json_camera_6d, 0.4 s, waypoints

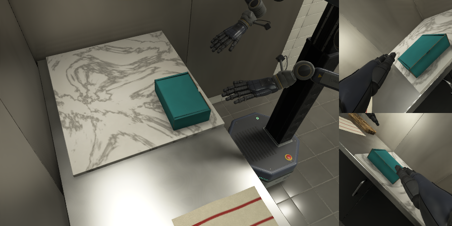R 279 -292 1365, -26 75 61, -73 26 -63, 29, tips 56 104 75, 27 144 97, 5 153 102, -18 145 97, -40 123 85. L 296 -50 1124, -33 62 71, 94 14 32, 29, tips 55 -104 75, 27 -143 97, 4 -153 102, -18 -145 97, -40 -123 85. Base. Camera 986, 2 -63 -77
{"right": {"position": [0.279, -0.292, 1.365], "rotation": [0.630, 0.612, -0.478, -0.732, 0.260, -0.630], "gripper": 0.029, "thumb": [0.056, 0.104, 0.075], "index": [0.027, 0.144, 0.097], "middle": [0.005, 0.153, 0.102], "ring": [-0.018, 0.145, 0.097], "little": [-0.040, 0.123, 0.085]}, "left": {"position": [0.296, -0.050, 1.124], "rotation": [-0.100, -0.771, 0.628, 0.939, 0.136, 0.317], "gripper": 0.029, "thumb": [0.055, -0.104, 0.075], "index": [0.027, -0.143, 0.097], "middle": [0.004, -0.153, 0.102], "ring": [-0.018, -0.145, 0.097], "little": [-0.040, -0.123, 0.085]}, "base": [0.000, 0.000, 0.000]}

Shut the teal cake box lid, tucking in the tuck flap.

{"done": true}
